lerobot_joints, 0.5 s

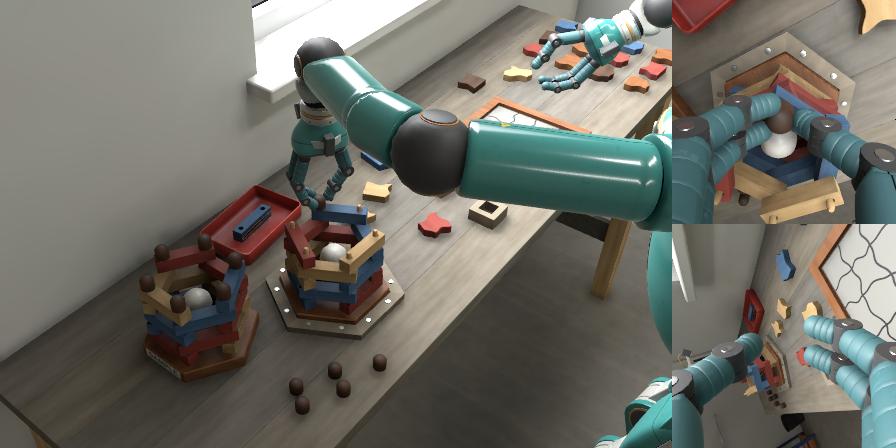R joints 94 87 -103 124 34 -5 -123, 488 -166 195, 55 66 -51, -33 -39 -86, 28, tips 0 -23 146, 12 22 147, -12 22 147. L joints 91 66 -82 72 -82 82 -88, 560 351 155, 1 1 -100, -39 -92 -2, 10, tips 0 14 146, 12 -10 145, -12 -16 148. Torso joints 478. Base. Camera -150 1027 924, 54 -54 -65, -71 -70 0
{"right_j1.pos": 93.7, "right_j2.pos": 87.2, "right_j3.pos": -103.0, "right_j4.pos": 123.9, "right_j5.pos": 33.8, "right_j6.pos": -5.1, "right_j7.pos": -123.0, "right_grip.pos": 22, "right_thumb_x.pos": 0.0, "right_thumb_y.pos": -23.2, "right_thumb_z.pos": 145.5, "right_index_x.pos": 11.5, "right_index_y.pos": 21.7, "right_index_z.pos": 146.9, "right_middle_x.pos": -11.5, "right_middle_y.pos": 21.7, "right_middle_z.pos": 146.9, "left_j1.pos": 90.6, "left_j2.pos": 65.8, "left_j3.pos": -81.8, "left_j4.pos": 72.3, "left_j5.pos": -81.5, "left_j6.pos": 82.3, "left_j7.pos": -87.9, "left_grip.pos": 8, "left_thumb_x.pos": 0.0, "left_thumb_y.pos": 14.2, "left_thumb_z.pos": 145.8, "left_index_x.pos": 11.5, "left_index_y.pos": -10.4, "left_index_z.pos": 145.4, "left_middle_x.pos": -11.5, "left_middle_y.pos": -15.9, "left_middle_z.pos": 147.6, "t1.pos": 477.9, "forward.pos": 0.0, "left.pos": 0.0, "turn_left.pos": 0.0}

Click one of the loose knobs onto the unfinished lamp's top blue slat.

{"right_j1.pos": 94.6, "right_j2.pos": 87.9, "right_j3.pos": -103.2, "right_j4.pos": 124.6, "right_j5.pos": 34.0, "right_j6.pos": -5.3, "right_j7.pos": -123.1, "right_grip.pos": 22, "right_thumb_x.pos": 0.0, "right_thumb_y.pos": -23.3, "right_thumb_z.pos": 145.5, "right_index_x.pos": 11.5, "right_index_y.pos": 21.7, "right_index_z.pos": 147.0, "right_middle_x.pos": -11.5, "right_middle_y.pos": 21.7, "right_middle_z.pos": 147.1, "left_j1.pos": 92.6, "left_j2.pos": 66.8, "left_j3.pos": -83.4, "left_j4.pos": 73.3, "left_j5.pos": -80.1, "left_j6.pos": 82.8, "left_j7.pos": -87.7, "left_grip.pos": 0, "left_thumb_x.pos": 0.0, "left_thumb_y.pos": 12.2, "left_thumb_z.pos": 145.2, "left_index_x.pos": 11.5, "left_index_y.pos": -13.9, "left_index_z.pos": 147.5, "left_middle_x.pos": -11.5, "left_middle_y.pos": -15.1, "left_middle_z.pos": 147.8, "t1.pos": 476.7, "forward.pos": 0.0, "left.pos": -0.1, "turn_left.pos": 0.0}
